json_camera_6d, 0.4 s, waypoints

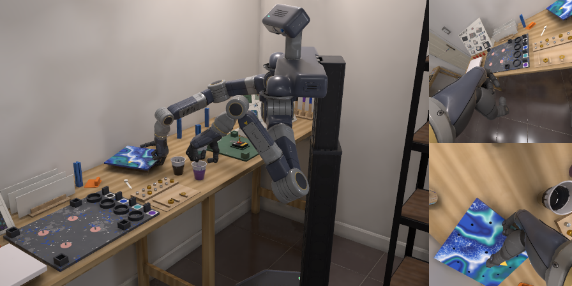R -297 60 2279, -73 45 51, 60 78 18, 59, tips 15 -13 123, 21 42 63, 4 81 125, -10 37 59, -22 38 55. L -38 69 1638, 0 93 37, 99 4 -11, 15, tips 17 -26 107, 17 -68 108, 6 -44 74, -10 -40 66, -21 -39 60. Base. Camera 934, 0 -93 -36
{"right": {"position": [-0.297, 0.060, 2.279], "rotation": [0.319, -0.440, 0.840, 0.603, 0.778, 0.178], "gripper": 0.059, "thumb": [0.015, -0.013, 0.123], "index": [0.021, 0.042, 0.063], "middle": [0.004, 0.081, 0.125], "ring": [-0.010, 0.037, 0.059], "little": [-0.022, 0.038, 0.055]}, "left": {"position": [-0.038, 0.069, 1.638], "rotation": [0.119, -0.365, 0.923, 0.993, 0.043, -0.111], "gripper": 0.015, "thumb": [0.017, -0.026, 0.107], "index": [0.017, -0.068, 0.108], "middle": [0.006, -0.044, 0.074], "ring": [-0.010, -0.040, 0.066], "little": [-0.021, -0.039, 0.060]}, "base": [0.000, 0.000, 0.000]}

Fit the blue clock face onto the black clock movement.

{"right": {"position": [-0.301, 0.058, 2.280], "rotation": [0.329, -0.434, 0.839, 0.474, 0.844, 0.251], "gripper": 0.058, "thumb": [0.015, -0.013, 0.123], "index": [0.021, 0.041, 0.064], "middle": [0.004, 0.081, 0.125], "ring": [-0.010, 0.037, 0.059], "little": [-0.022, 0.038, 0.055]}, "left": {"position": [-0.037, 0.069, 1.638], "rotation": [0.119, -0.363, 0.924, 0.993, 0.047, -0.109], "gripper": 0.016, "thumb": [0.017, -0.026, 0.107], "index": [0.017, -0.068, 0.108], "middle": [0.006, -0.044, 0.073], "ring": [-0.010, -0.040, 0.066], "little": [-0.021, -0.039, 0.060]}, "base": [-0.001, 0.000, -0.001]}
